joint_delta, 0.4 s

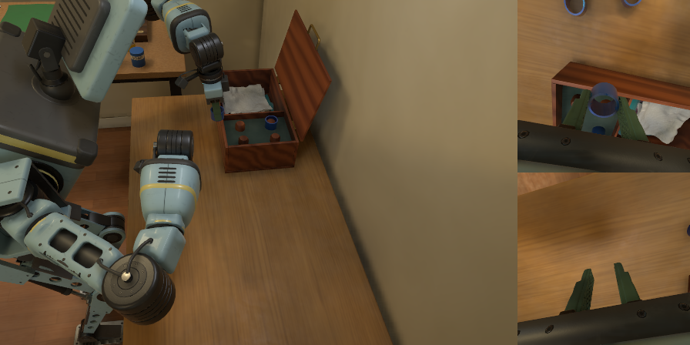R joints 135 49 -86 129 -76 95 -98, 391 -187 140, 0 0 -100, 1 100 0, 32. L joints 149 32 -102 104 104 -84 68, 515 126 174, 13 0 -99, 2 100 0, 40. Torso joints 311. Base. Camera 407 -810 959, 18 64 -74, 98 -19 7

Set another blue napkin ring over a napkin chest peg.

L477408499302506486397496 B500500500
